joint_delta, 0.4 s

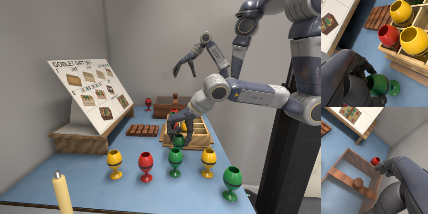R joints 28 12 -5 132 15 -108 -13, 383 -277 253, 0 0 -100, 100 0 0, 96, tips 15 -12 123, 21 106 124, 4 106 125, -13 107 122, -28 104 102. L joints 1 -7 5 106 18 -65 -41, 425 194 68, 7 12 -99, -87 50 0, 27, tips 15 -16 124, 15 -73 125, 7 -43 73, -10 -40 65, -22 -39 59. Torso joints 684. Base. Camera 440 719 364, 9 -95 -30, -100 -9 -1

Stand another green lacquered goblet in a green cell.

Rt500500500 L487539487595476375551484t501487498i501512497m500500496r500500495l502500496 B500500500
